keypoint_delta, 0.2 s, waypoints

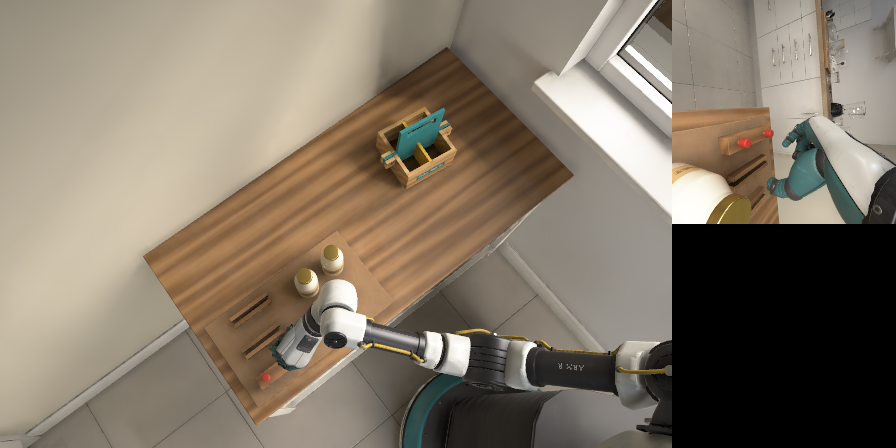R -134 1235 121, -52 83 19, -29 4 -96, 34, tips 15 13 125, 15 80 126, 6 44 74, -10 40 66, -21 39 60. Base. Camera 2170, -2 95 31, 100 2 0

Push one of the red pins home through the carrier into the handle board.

R519532489487498485495495492t500501500i500498500m500500500r500500500l500500500 B500500500
